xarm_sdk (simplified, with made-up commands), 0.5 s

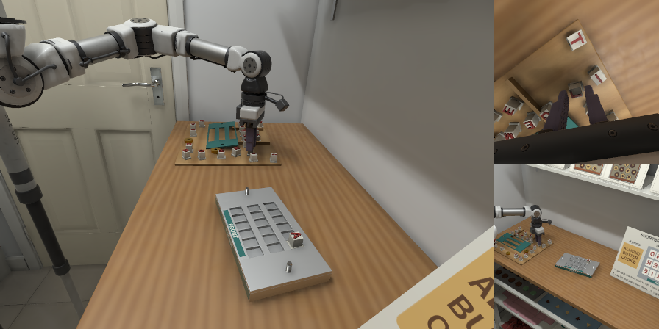R 779 21 42, 0 1 -100, -49 -87 -1, 26. Base. Camera 571 -640 329, 26 85 -45, 96 -26 5
arm.set_servo_cartesian([779.2, 21.4, 42.1, -179.6, -0.1, -29.6])
arm.set_gripper_position(200)
base.move(0.0, 0.0, 0.0)

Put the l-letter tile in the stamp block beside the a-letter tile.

arm.set_servo_cartesian([780.1, 20.9, 27.4, -179.6, -0.2, -29.6])
arm.set_gripper_position(0)
